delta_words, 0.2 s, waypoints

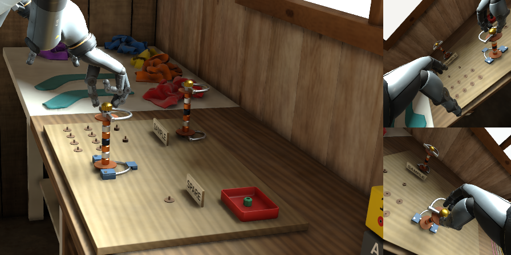R -176 431 1457, -1 100 -1, 94 1 33, 29, tips 17 24 124, 26 70 125, 6 69 125, -13 40 66. L -340 389 1656, -1 100 0, -97 -1 -23, 96, tips 17 13 122, 29 -106 123, 6 -107 125, -18 -107 121. Base. Camera 630, 2 32 95, 100 -7 0

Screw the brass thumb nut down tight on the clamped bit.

R down 1 near 2 tipaway 1 ccw 26 open 1t500500500i500501500m500500500r500500501 L right 0 tipaway 0
